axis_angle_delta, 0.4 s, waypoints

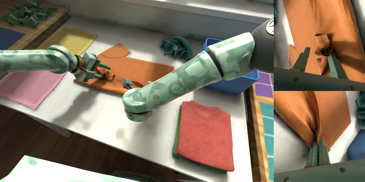R 476 -3 31, 63 -22 -74, 71 -24 67, 3. L 550 240 34, 49 -44 -75, -56 50 -66, 45. Base. Head 12 57. Camera 186 14 500, 53 11 -84, 20 -98 0

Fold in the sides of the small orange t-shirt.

right position: 0.0 0.0 0.0; rotation: -0.03 -0.73 -0.69 0.1; gripper: 0.1
left position: 1.6 -1.5 -0.2; rotation: 0.16 0.99 -0.03 0.1; gripper: 4.5
